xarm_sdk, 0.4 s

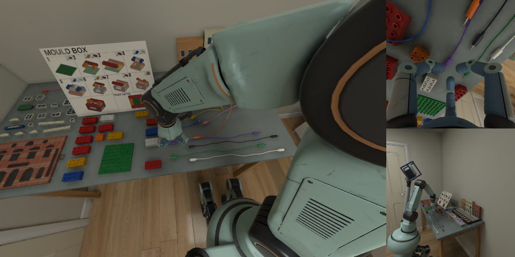R 293 256 46, -1 -1 -100, -100 -2 1, 23, tips 0 -20 132, 17 10 133, -17 10 132. Base. Camera 51 202 553, 49 -6 -87, -12 -99 0
arm.set_servo_cartesian([293.0, 256.3, 46.0, 179.6, -0.3, -88.6])
arm.set_gripper_position(141)
arm.move_thumb(0.0, -20.0, 132.4)
arm.move_index(16.8, 9.7, 132.7)
arm.move_middle(-17.2, 9.9, 132.0)
base.move(0.0, 0.0, 0.0)

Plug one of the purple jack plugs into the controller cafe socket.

arm.set_servo_cartesian([292.8, 254.5, 13.0, 179.6, -0.3, -89.1])
arm.set_gripper_position(142)
arm.move_thumb(0.0, -19.9, 132.2)
arm.move_index(17.0, 9.7, 132.6)
arm.move_middle(-17.4, 10.0, 132.2)
base.move(-0.1, 0.1, 0.0)
